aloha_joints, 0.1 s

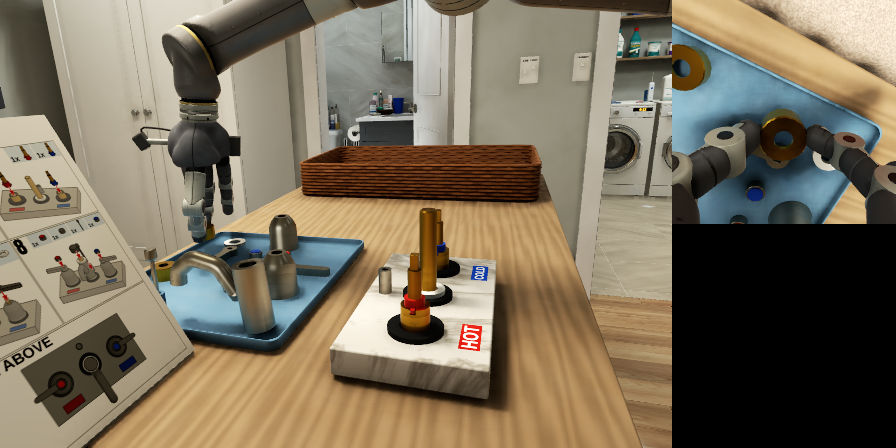R joints 9 71 16 35 -38 78 38, 879 -60 906, 14 -1 -99, 49 -87 7, 32, tips 0 -29 176, 30 95 177, 0 26 178, -30 99 175. Torso joints 778. Base. Camera 327 537 1117, 43 -86 -28, -90 -43 -5
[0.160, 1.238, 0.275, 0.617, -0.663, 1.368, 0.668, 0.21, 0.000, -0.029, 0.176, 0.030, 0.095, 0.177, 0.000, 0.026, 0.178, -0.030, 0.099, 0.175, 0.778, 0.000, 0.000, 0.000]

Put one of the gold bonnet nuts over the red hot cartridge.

[0.178, 1.182, 0.291, 0.700, -0.652, 1.331, 0.639, 0.12, 0.000, -0.018, 0.172, 0.030, 0.094, 0.177, 0.000, 0.009, 0.173, -0.030, 0.099, 0.175, 0.778, 0.000, 0.000, 0.000]
